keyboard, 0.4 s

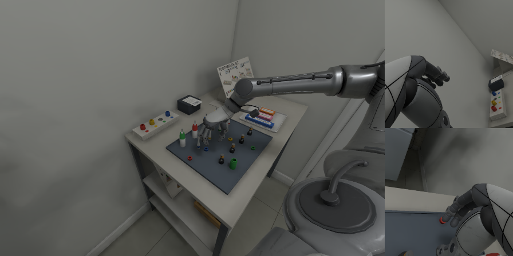R 86 426 477, -1 100 0, -98 -1 -20, 40, tips 14 22 134, 26 79 136, 7 79 135, -11 44 71. L -460 179 222, 21 75 63, -29 66 -70, 104, tips 9 10 133, 25 -112 135, 6 -113 135, -11 -113 131. Base. Head -32 37. Camera 549, 0 61 80, 100 0 0

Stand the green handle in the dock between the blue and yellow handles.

R> d71 f25 s39 q3
